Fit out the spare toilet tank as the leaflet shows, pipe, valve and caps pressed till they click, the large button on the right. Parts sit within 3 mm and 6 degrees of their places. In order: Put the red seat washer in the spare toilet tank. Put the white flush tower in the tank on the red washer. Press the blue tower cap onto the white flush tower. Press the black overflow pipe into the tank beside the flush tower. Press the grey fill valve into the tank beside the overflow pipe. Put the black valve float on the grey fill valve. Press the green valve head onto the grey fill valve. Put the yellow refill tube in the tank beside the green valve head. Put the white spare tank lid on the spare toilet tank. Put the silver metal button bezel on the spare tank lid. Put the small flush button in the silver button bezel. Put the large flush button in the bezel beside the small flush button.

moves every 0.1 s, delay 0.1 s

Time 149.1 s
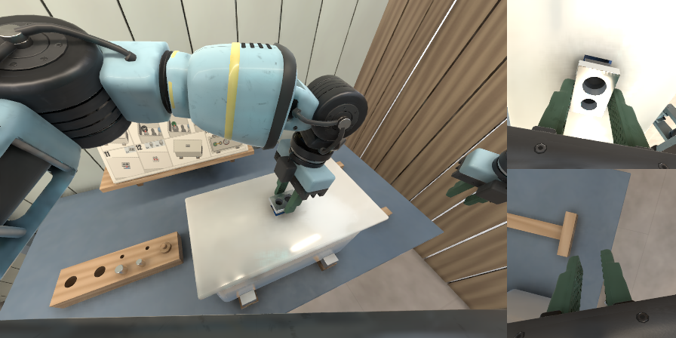C548 R617585308524594525572500430022e645542229 L517584305482598494535500406038e451520298 E499547

L500509500
L500509500
L500504501
hold
hold
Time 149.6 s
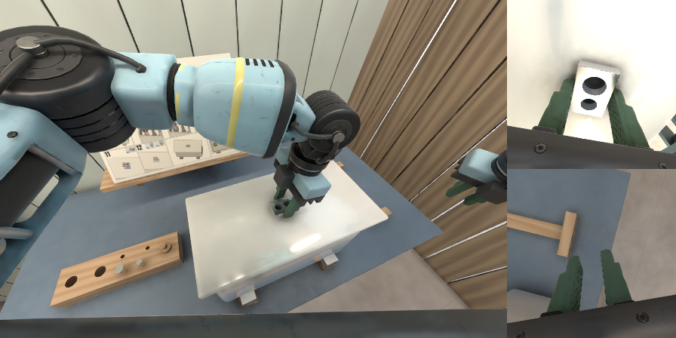C548 R617585308524594525572500430022e645542230 L517589305482598494535500406038e451521299 E499547

L501500500500500500515
hold
hold
hold
L499498500
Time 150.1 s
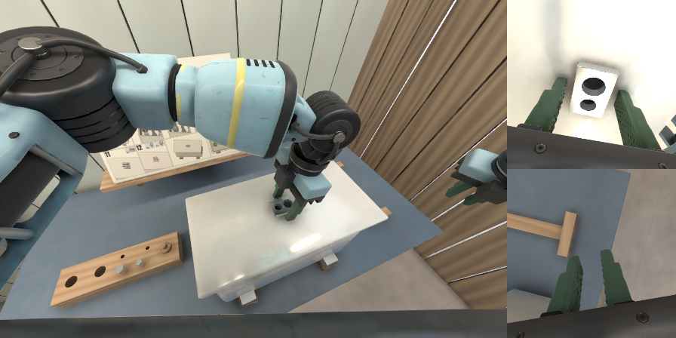C548 R617586308524594525572500430022e645542230 L517589305482598494535500406053e452521299 E499547

L498486500
L495474500500500499490
L479473497502497497500
L460479493503494496500
L450486492503492495500
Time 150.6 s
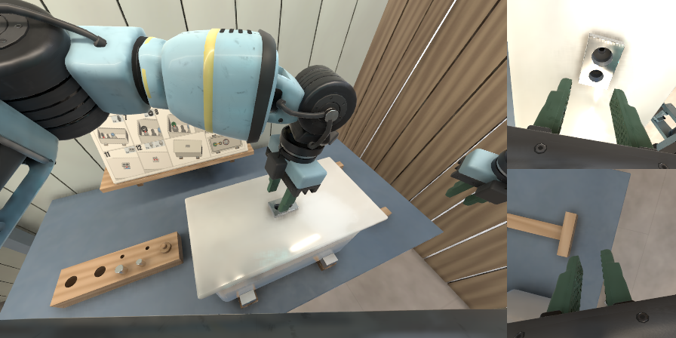C548 R617586308524594525572500430022e644542230 L510579304485599495537501407043e445516298 E499547

L447493491503492495500
L447497491504492495500
L448499491504492495500e438495482
L447502491503492495500
L447503492503492495500
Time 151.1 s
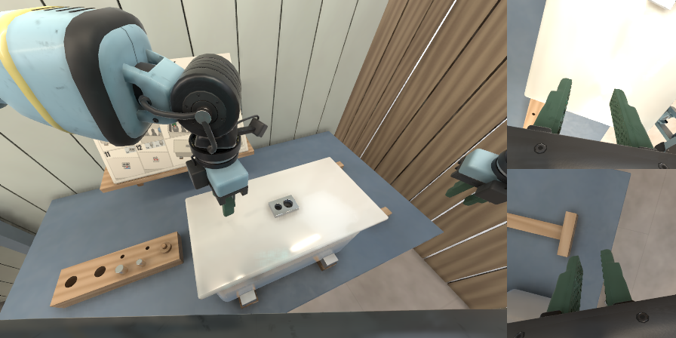C548 R617586308524594525572500430022e645542229 L482576300496600501551503414043e411512293 E499547

L448507493503492495500
L449511494503492495500
L450517496503492495500e446519461
L451522498504492495500
L455528500503493496500
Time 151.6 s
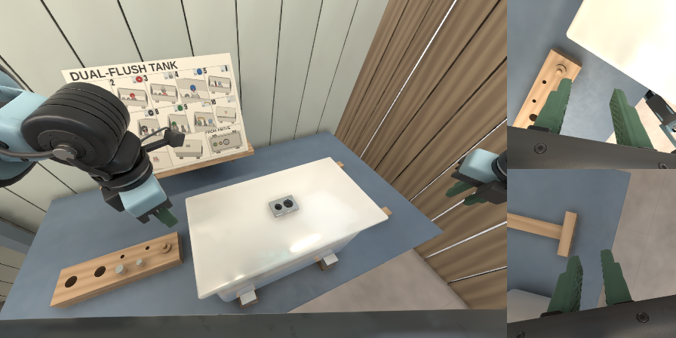C548 R617585308524594525572500430022e645542229 L453582298506599508564502423043e379519275 E499547

L459533502503494496500
L462537503503495497500
L465540501502495497500
L467542497502495497500
L468542492503495497500
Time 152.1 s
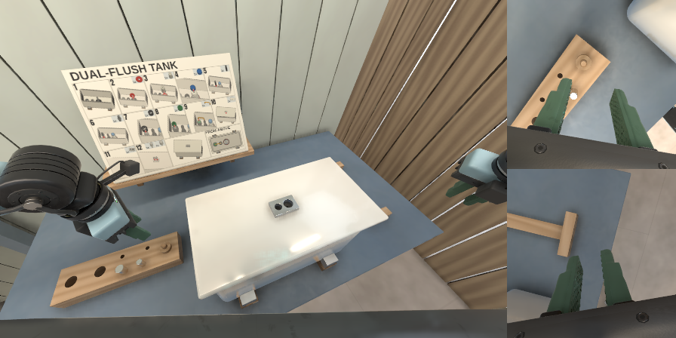C548 R617585308524594525572500430022e645542229 L430605298512598514573501431043e358539250 E499547

L471540484503495497500
L476538479502495497500
L485533484502497498500
L494527492
L499515498
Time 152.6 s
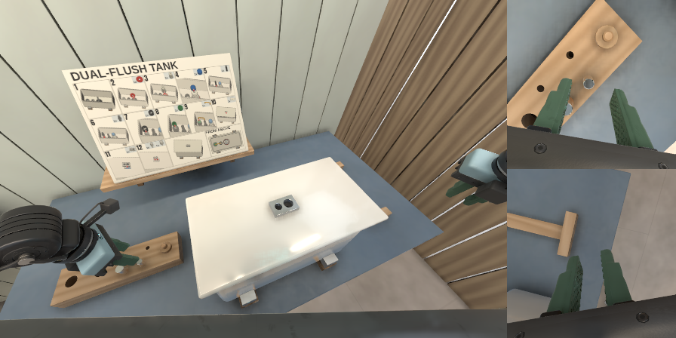C548 R617585308524594525572500430022e645542230 L419624291516597519577500436043e354546235 E499547

hold
L500500500
hold
L500501500
L500508500
L500516500
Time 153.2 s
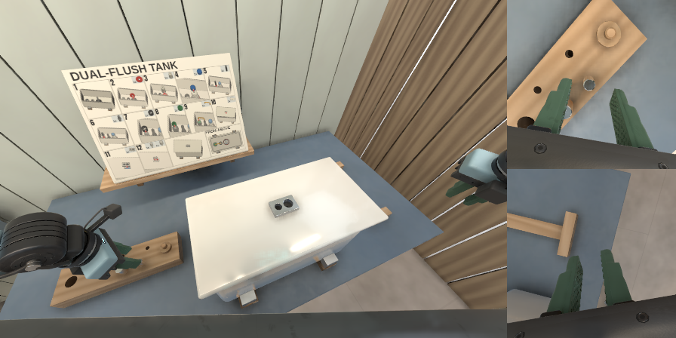C548 R617585308524594525572500430022e645542229 L419626291515597519577500436043e354546235 E499547

L500520500499499500500
L500520500
L500516500
L500511500
L500505500
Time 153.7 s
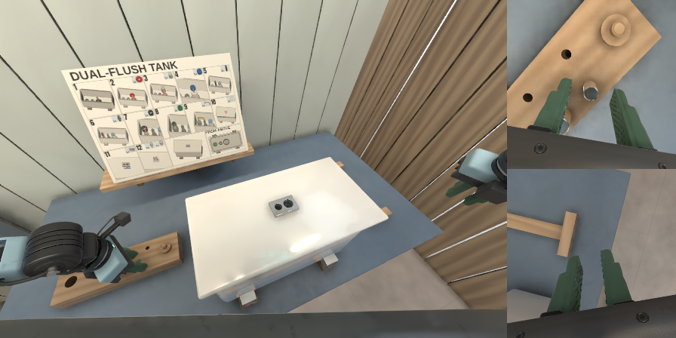C548 R617585308524594525572500430022e645542229 L419635291515597518578500437043e355548239 E499547

hold
L500500500
L500500500500500500460
L500500500500500500460
L500500500500500500460
hold
